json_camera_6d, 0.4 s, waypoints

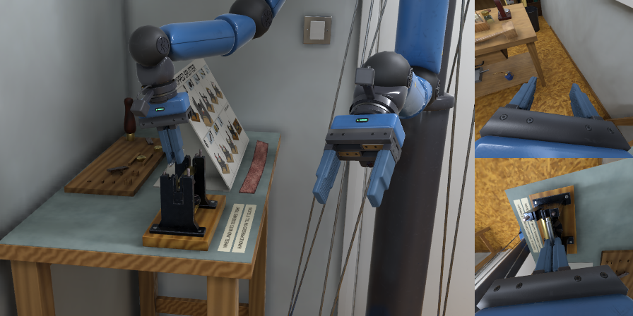R -123 -3 1114, 18 91 36, -98 12 18, 6. L 147 46 747, -37 78 -51, -82 -1 57, 66. Base. Camera 514, 1 -95 -32
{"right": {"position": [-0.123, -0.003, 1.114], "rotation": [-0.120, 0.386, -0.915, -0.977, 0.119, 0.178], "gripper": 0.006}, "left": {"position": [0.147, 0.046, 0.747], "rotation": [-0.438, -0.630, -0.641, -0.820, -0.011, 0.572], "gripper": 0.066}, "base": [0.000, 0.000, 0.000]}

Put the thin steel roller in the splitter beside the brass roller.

{"right": {"position": [-0.122, 0.004, 1.116], "rotation": [-0.130, 0.381, -0.915, -0.990, -0.007, 0.137], "gripper": 0.000}, "left": {"position": [0.147, 0.046, 0.747], "rotation": [-0.438, -0.631, -0.641, -0.820, -0.011, 0.572], "gripper": 0.066}, "base": [0.000, 0.000, 0.000]}
